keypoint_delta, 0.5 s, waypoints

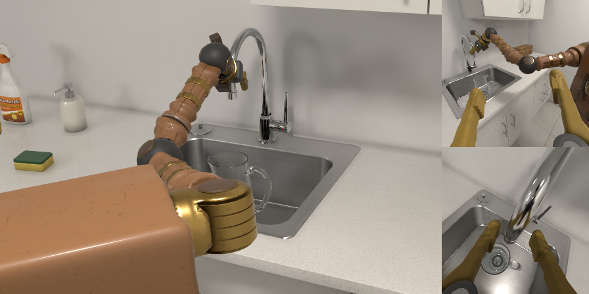R -21 614 1676, 14 59 79, 99 -1 -17, 48. L -485 522 1254, 97 10 24, 25 -25 -93, 100. Camera 1034, -3 43 90, 100 8 0

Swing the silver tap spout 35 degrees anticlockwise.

R511512515529501493458502508 L500500500500500500500500500
